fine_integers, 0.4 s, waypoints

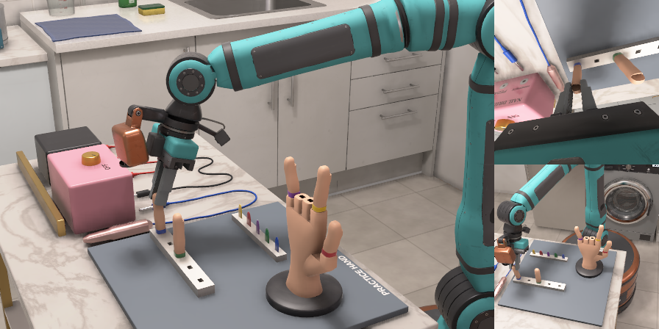R 679 -165 101, 33 2 -95, -9 100 -1, 16. Camera 965 978 674, -34 -85 -40, -93 38 -1
67855,-16478,10059,-1244,28067,100,1624

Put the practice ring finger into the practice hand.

62485,-8296,21322,-1245,28061,97,21
